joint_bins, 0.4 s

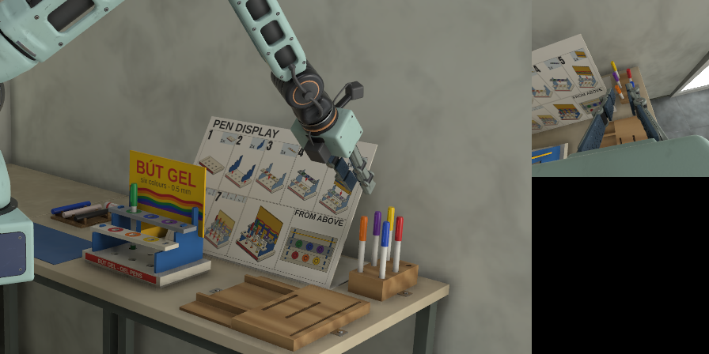R joints 26 45 33 100 4 -1 145, 727 64 210, 67 27 -69, 37 -93 -1, 27. Torso joints 417. Base. Camera -196 -1159 567, 50 84 -23, 86 -50 5

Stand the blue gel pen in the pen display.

127 157 126 100 124 131 117 49 128 128 128 128
